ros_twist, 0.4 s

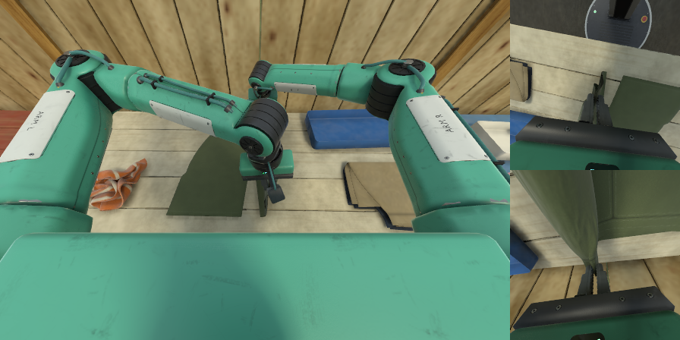R 769 -40 931, 40 -9 -91, 1 100 -9, 8. L 330 -38 1030, 0 -13 -99, 1 99 -13, 7. Base. Head 0 58. Camera 125 0 1436, 53 0 -85, 0 -100 0

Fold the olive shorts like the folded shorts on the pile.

right_twist: {linear: {x: 0.001, y: 0.012, z: 0.005}, angular: {x: 0.00, y: -0.01, z: 0.00}}
right_gripper: {position: 0.008}
left_twist: {linear: {x: 0.001, y: 0.019, z: 0.007}, angular: {x: -0.01, y: 0.00, z: 0.00}}
left_gripper: {position: 0.008}
cmd_vel: {linear: {x: 0.000, y: 0.000}, angular: {z: 0.000}}
head: {pan: 0.00, tilt: 0.00}
